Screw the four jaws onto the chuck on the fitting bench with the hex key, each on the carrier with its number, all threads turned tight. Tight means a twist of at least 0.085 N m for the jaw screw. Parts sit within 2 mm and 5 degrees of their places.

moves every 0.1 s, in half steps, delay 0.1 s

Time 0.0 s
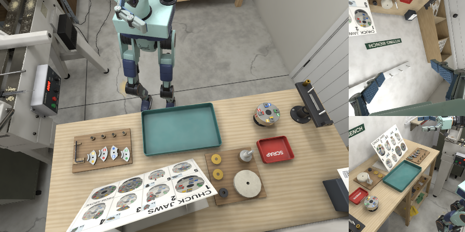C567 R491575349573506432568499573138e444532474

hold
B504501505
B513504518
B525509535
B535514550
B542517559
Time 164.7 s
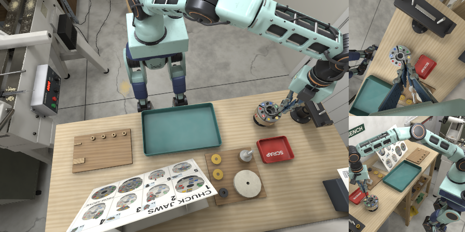C567 R595657327500600500592500461004e514578360

R498500500500390502500
R500502500500396502500
R500504500500436500500
R500508500e494510491
R500510500e497510492
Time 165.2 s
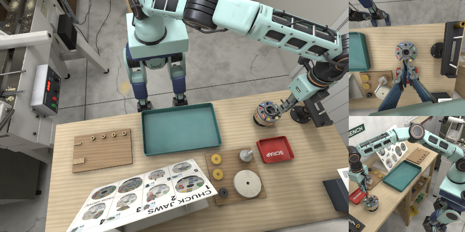C567 R595657327500600500592500539004e513580358

R500510500
R500506500
hold
hold
R500502500500546500500
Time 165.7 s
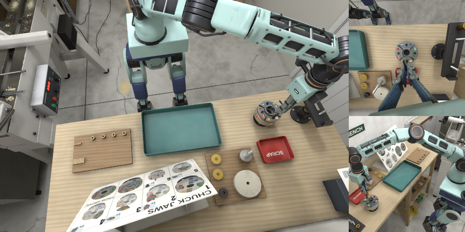C567 R595659327500600500592500540004e513581357

R500502500500592500500
R500502500500608500500
R500502500500608500500
R500502502498612500500
R502502502498612500500
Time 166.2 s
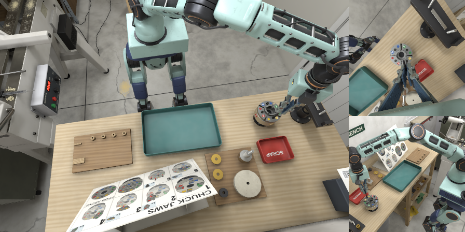C567 R595659327500600500590500457004e514579359

R502502500500610500500
R500500500500610498500
R500500500498610498500e504488510
R502500502498610498500
R502500500500608498500
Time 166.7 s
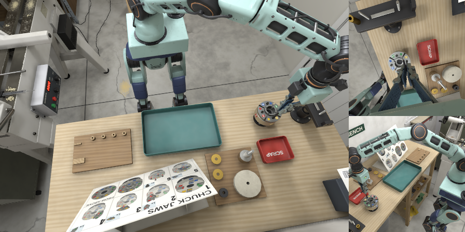C567 R595659327500600499507499400004e517575364

R502500500500610498500
R502500500500610498500
R502500500500610498500
R500500500498612498500
R500500500498610498500
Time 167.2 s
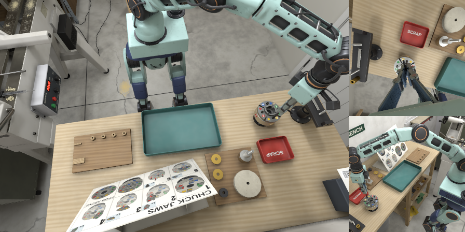C567 R595659327500600500417500444004e519573368

R500500500498608498500
R502500500500610498500
R502498500498610500500
R500498500498610500500
R500498500498610498500e506496513
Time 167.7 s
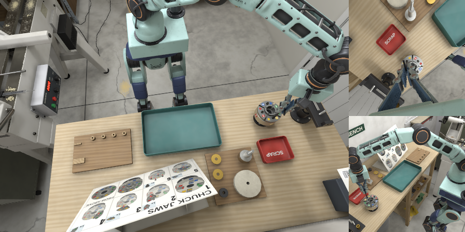C567 R595660327500600500414500552004e524571374

R500498500498602498500
R500490500
R500484500500500500500
R500488500500446500500
R498498500500408502500
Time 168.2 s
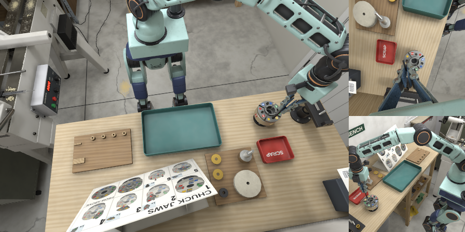C567 R595657327500600500438500579004e524571375

R498502498500392502500
R500500500502392502500
R500500500502392502500
R500500500502390502500
R500500500502390500500
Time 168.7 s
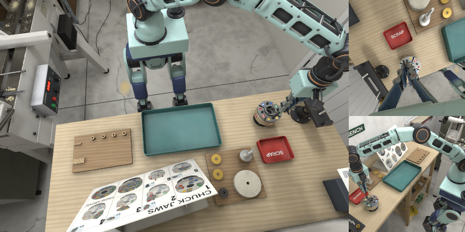C567 R595657327500600500401500489004e521572372

R500500500502390500500
R500502500500390502500e486510478
R500500500500390502500
R500500498500390502500
R500500500502390500500
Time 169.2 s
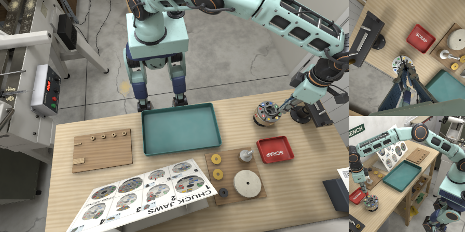C567 R595657327500600500469500405004e518574366

R500500500502390500500
R500502500500390502500
R500502500500388502500
R500500500500390500500
R500500500500390500500
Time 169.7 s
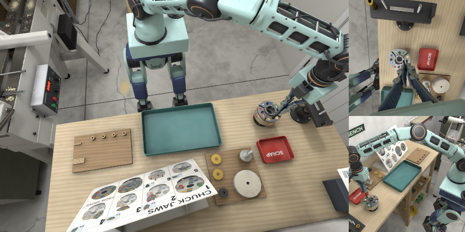C567 R595657327500600500567500426004e515576362

R500500500500390502500
R500500500500390502500e491516481
R500500500502398500500
R498506498502436500500
R500508500500478500500
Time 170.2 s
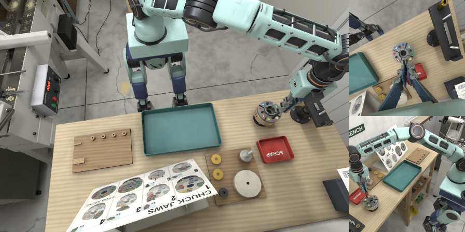C567 R595657327500600500600500504004e514579358

R500510502
R500510500
hold
hold
R500502500500546500500
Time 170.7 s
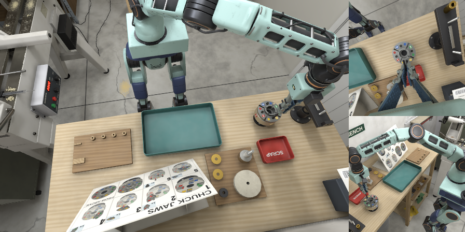C567 R595659327500600500600500508004e513580358

R500502500500592500500
R500502500500608500500
R502502502498610500500
R502502502498610500500
R502500500500610498500
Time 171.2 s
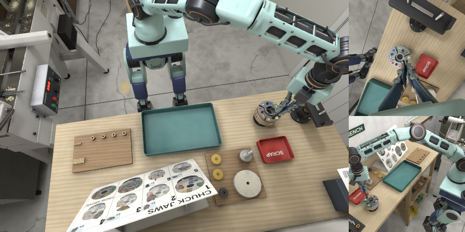C567 R595659327500600500570500429004e515577361

R500500500500610498500
R502500500500610498500
R502500500498610498500e506492513
R502500500498610498500
R502500500498610498500
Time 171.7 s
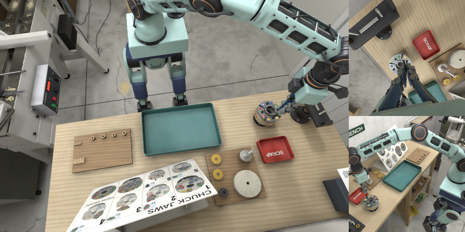C567 R595659327500600500464500407004e518574366

R502500500500610498500
R502500500500610498500
R500500500498610498500
R500500500498610498500
R500500500498610498500
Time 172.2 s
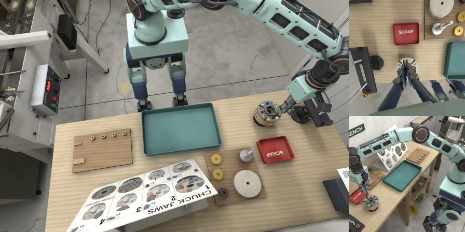C567 R595660327500600500401500485004e521572371

R502498500498610498500
R502498500498610500500
R500498500498608498500e510496510
R500498500498610498500
R500498500498610498500
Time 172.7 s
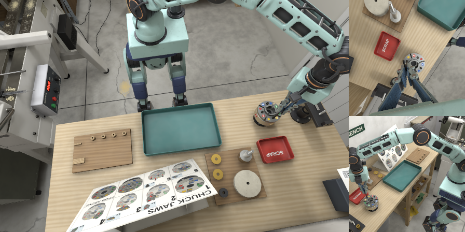C567 R595660327500600500437500578004e524571375

R500498500500600498500
R500490500498556500500
R500484500498500500500
R500488500500444500500
R498498500502406502500
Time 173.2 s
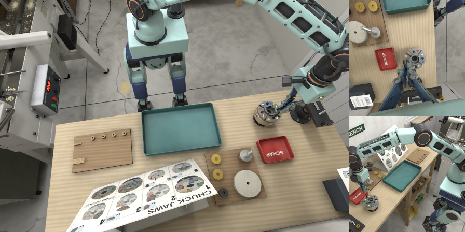C567 R595657327500600499460501592004e525570377

R500500498502392502500
R500500500502392502500
R498500500500392502500
R500502500500390500500
R500502500502390502500
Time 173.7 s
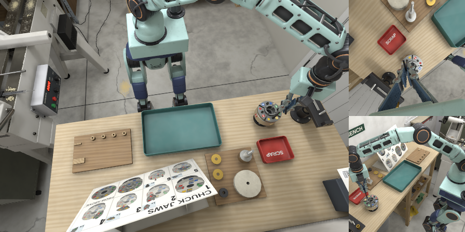C567 R595657327500600499401500512004e522571372

R500500500502390502500
R500500500502392502500e484508478
R500500500500392500500
R500500498500388500500
R500502500502388502500
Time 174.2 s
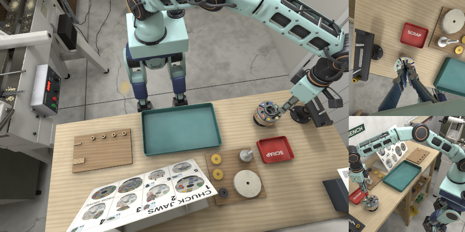C567 R595657327500600500431500427004e519572368

R500500500502390502500
R500500500500390502500
R500500500500390500500
R500502500500390500500
R500502500500390502500
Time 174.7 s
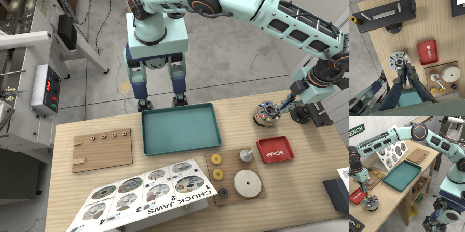C567 R595657327500600500539500408004e516575363

R500500500500390502500e491514481
R500498500502390502500
R498502500502398500500
R500504502500436500500
R500508500500476500500
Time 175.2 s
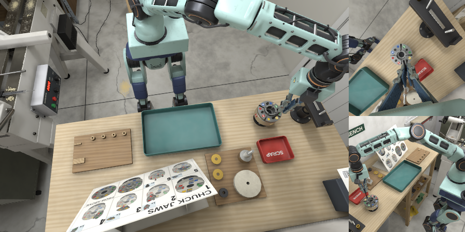C567 R595658327500600500596500470004e514578360

R502510500500496500500
R500510498
R500506500
hold
R500502500
hold
R500502500500508500500
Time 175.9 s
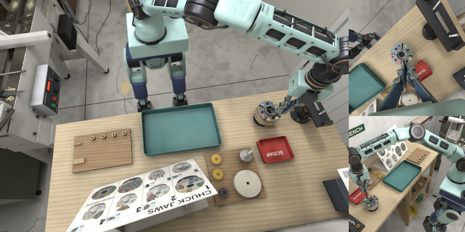C567 R595659327500600500597500475004e514579359

R500502500500546500500
R500502500500588498500
R502502500500606498500
R502502500500608500500
R502500502498608500500
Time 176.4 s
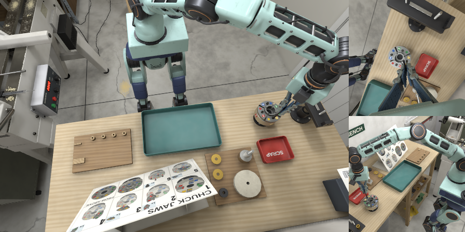C567 R595660327501600500569500427004e515577361

R502500502498610500500e506492513
R502500500498610498500
R500500500500610498500
R500500500500610498500
R502500500500610498500
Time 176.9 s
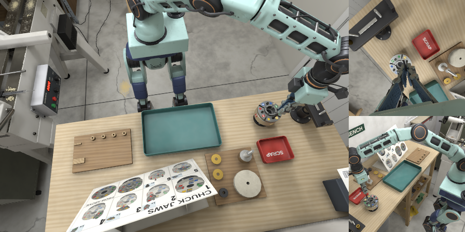C567 R595660327500600500462500408004e518574366

R502500500498610498500
R502500500498610498500
R502500500498610498500
R500500500500610498500
R500500500498610498500
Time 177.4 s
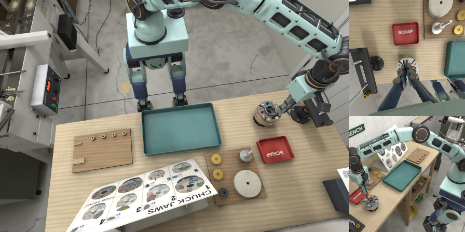C567 R595660327500600500401500486004e522572371

R500498500498610498500
R500498500498610500500
R500498500498612500500e510502512
R500498500498610498500
R500498500498610498500
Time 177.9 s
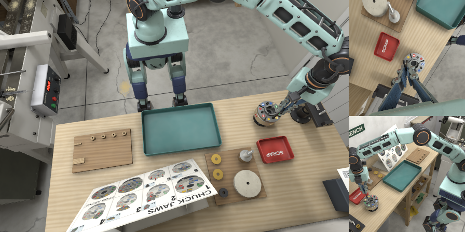C567 R595660327500600500431500572004e524571375

R500498500500610498500
R500498500498600500500
R500490502498554500500
R500484500498500500500
R500488500500446500500
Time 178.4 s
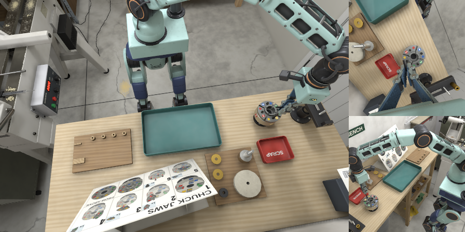C567 R595659327500600500510500599004e527571379

R500498500502408502500
R500500500502392502500
R498500498502390502500
R498500500502392502500
R500502500502390500500
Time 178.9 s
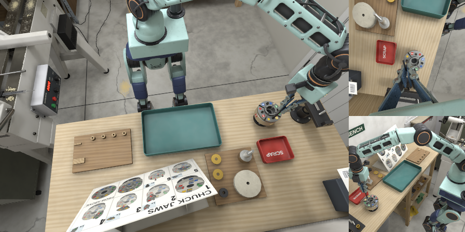C567 R595657327500600500428500570004e524571375

R500502500500390500500
R500500500500390502500
R500498500500390502500
R500500498502390502500e486510476
R500500498502390502500
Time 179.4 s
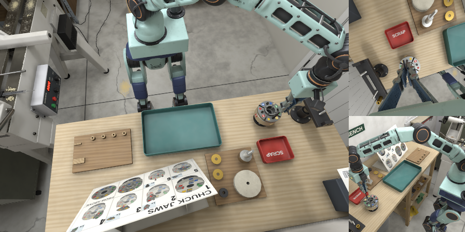C567 R595658327500600500404500473004e520572370

R500500498502390500500
R500502502500390500500
R500502502500390502500
R500500500500392502500
R500500500502392502500
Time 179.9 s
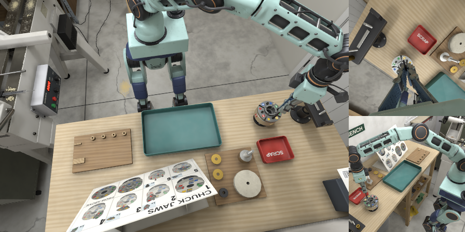C567 R595658327500600500466500406004e518574366

R500500500502390500500
R500500500500390500500
R500500500500390502500e487514482
R500500500500396502500
R500506498500436500500
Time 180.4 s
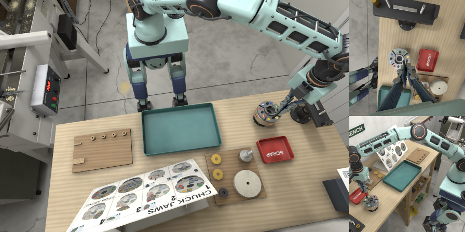C567 R595657327500600500571500429004e515577361

R500510500500478500500
R500510502500496500500
R500510500
hold
hold
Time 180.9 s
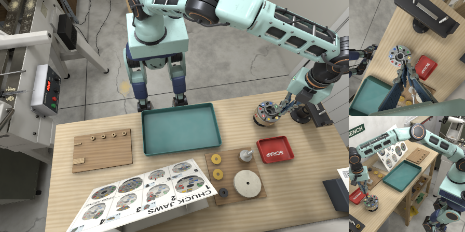C567 R595660327500600500583500444004e515578360

R500502500500544500500
R500502500500588498500
R502502500500604498500
R502502500500606500500
R502500500498604500500
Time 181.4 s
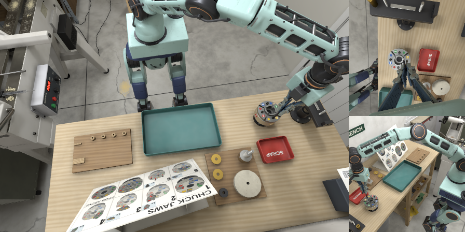C567 R595660327500600500534500406004e517576363

R502500502498606500500
R500500500498606498500
R500500500500606498500
R502500500498604498500
R502500500498606500500
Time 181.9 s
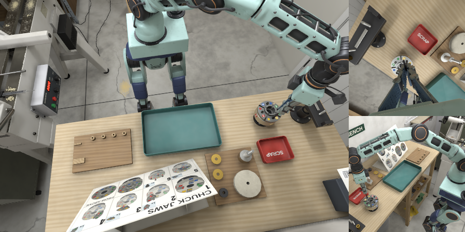C567 R595660327500600500448500415004e519573367

R502500500498606498500e508496511
R500500500498606498500
R500500500498604498500
R500500500498604498500
R500500500498604498500
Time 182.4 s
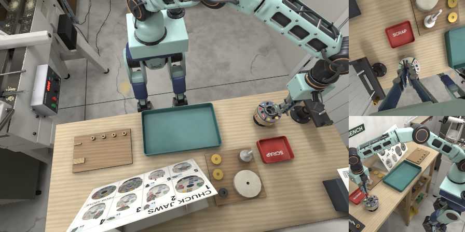C567 R595660327500600500400500498004e522572371

R500500500498606498500
R500498500498604498500
R500498500498604498500
R500498500498606498500
R500498500498606500500
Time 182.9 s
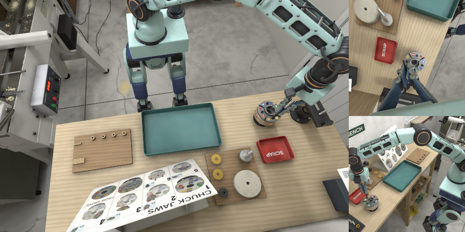C567 R595660327500600500444500583004e525571376

R500498500500606500500
R500498500500596498500
R500490500498552498500
R500484502498498500500
R500488500500444502500
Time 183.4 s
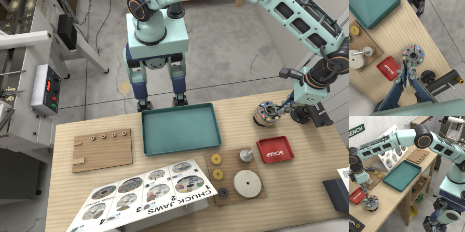C567 R595659327500600500524500597004e527571380

R498498498502408502500
R500500498502394502500
R500500500502390502500e484502476
R500500500500390502500
R500502500502392500500
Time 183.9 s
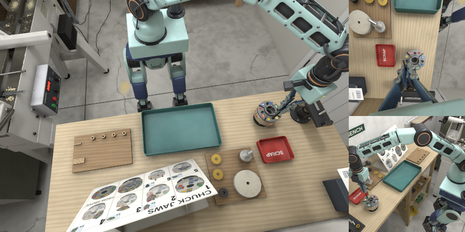C567 R595658327500600500439500579004e524571375

R500502502502390500500
R500500500502390502500
R500500498500390502500
R500500500500390502500
R498500500502390502500
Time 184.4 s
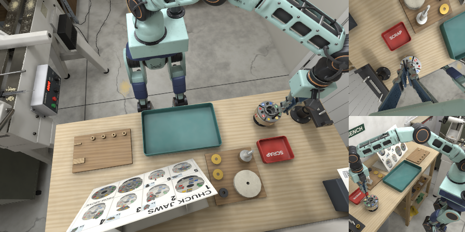C567 R595658327500600500401500487004e521572371

R500500500502390502500
R500500498502390500500
R500500500500390500500
R500500500500390500500e486510480
R500502500500390502500
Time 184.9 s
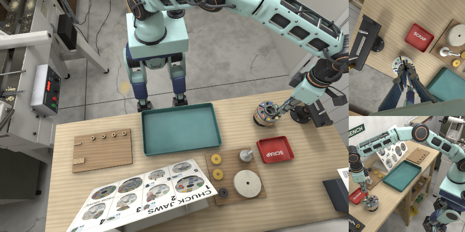C567 R595658327500600500453500412004e519573367

R500502500500392502500
R500500500500390502500
R500500500502388502500
R500500500502398500500
R500504500500438500500
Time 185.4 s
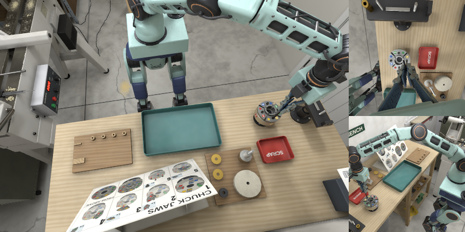C567 R595658327500600500553500415004e516576363

R500508502500478500500
R500510500500496500500
R500510498
R500510498
R500508500
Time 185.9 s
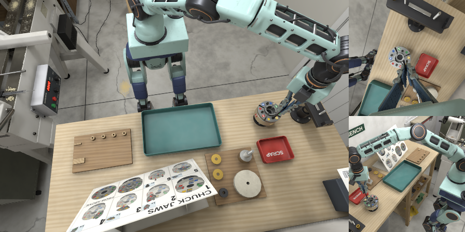C567 R595660327500600500575500433004e516577361

hold
hold
R500502500500546500500
R502502500500592500500
R502502500500606500500e508496509
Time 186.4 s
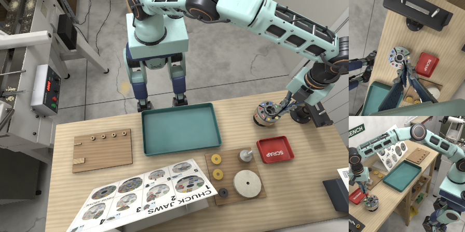C567 R595660327500600500557500418004e516576363

R502502500498608498500
R500502500498608498500
R500500500500610498500
R502500500500610500500
R502500500498608500500
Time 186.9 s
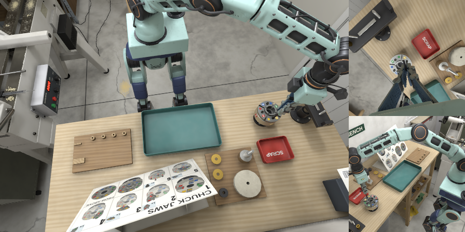C567 R595660327500600500459501409004e519574367

R500500500498608498500
R500500500498608498500
R500500500498608498500
R502500500498606500500
R500500500498608500500
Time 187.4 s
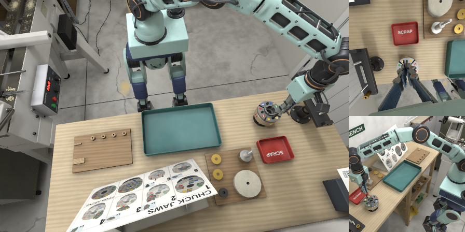C567 R595660327500600500403500477004e521572371

R500500500498608498500
R500500500498608498500
R500500500498600500500e508500509
R500500500498564500500
hold
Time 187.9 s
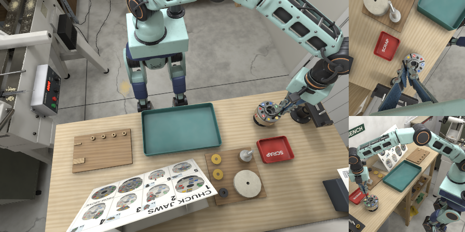C567 R595660327500600500432500573004e524571375

hold
R500500500498502500500
hold
hold
R500500498500478500500
